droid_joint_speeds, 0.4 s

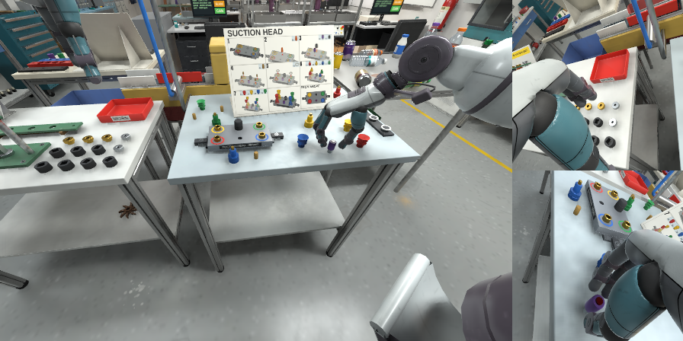R joints 127 115 -87 128 105 -59 -20, 455 -518 42, 0 0 -100, 86 51 0, 31, tips 22 33 153, 34 84 154, 9 85 154. L joints 138 24 -74 99 68 -98 70, 768 -45 265, 0 0 -100, -100 0 0, 119, tips 22 14 152, 30 -130 154, 6 -130 154. Torso joints 286. Base. Camera 240 -51 377, 55 -44 -71, -62 -78 0

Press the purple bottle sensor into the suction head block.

[0.00, 0.00, 0.00, 0.00, 0.00, 0.00, 0.00, 0.74, 0.000, -0.008, 0.003, 0.000, 0.001, 0.002, 0.000, 0.000, 0.002, 0.00, 0.00, 0.00, 0.00, 0.00, 0.00, 0.00, 0.00, 0.000, 0.000, 0.000, 0.000, 0.000, 0.000, 0.000, 0.000, 0.000, 0.000, 0.000, 0.000, 0.000]
